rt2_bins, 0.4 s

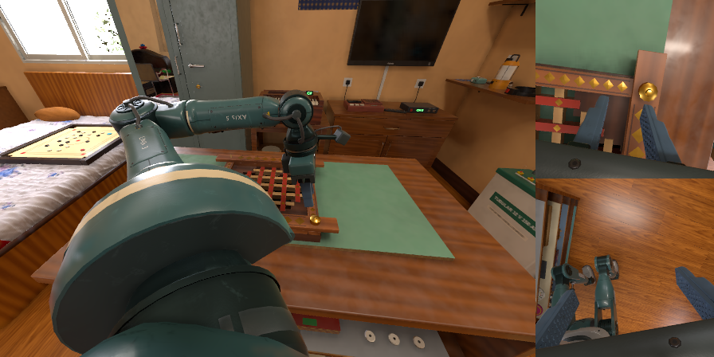R 350 -329 1141, 0 0 -100, 0 -100 0, 110. L 311 386 916, 19 -14 -97, -58 -81 1, 37. Base. Head 66 35. Camera 65 80 1230, 34 75 -57, 91 -41 0

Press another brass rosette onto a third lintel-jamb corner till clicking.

0 128 128 128 128 128 128 0 135 212 130 132 135 229 169 128 128 128 128 128
